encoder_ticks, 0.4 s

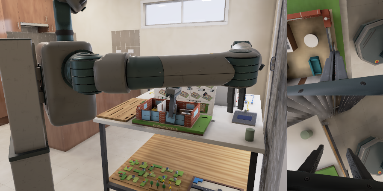R joints 92 38 -84 80 -90 97 -52, 704 -281 178, 0 0 -100, -100 -7 0, 66. L joints 81 18 -86 93 -97 97 18, 597 51 69, -6 9 -99, -83 -56 0, 3. Torso joints 687. Base. Camera -97 -874 478, 47 85 -25, 87 -49 -2
3090,2480,1088,2953,1022,3149,1455,66,2971,2255,1067,3101,946,3156,2250,3,687,0,0,2048

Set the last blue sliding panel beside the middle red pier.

3090,2480,1088,2952,1022,3149,1454,66,2950,2303,1081,3164,912,3102,2262,0,687,0,0,2048
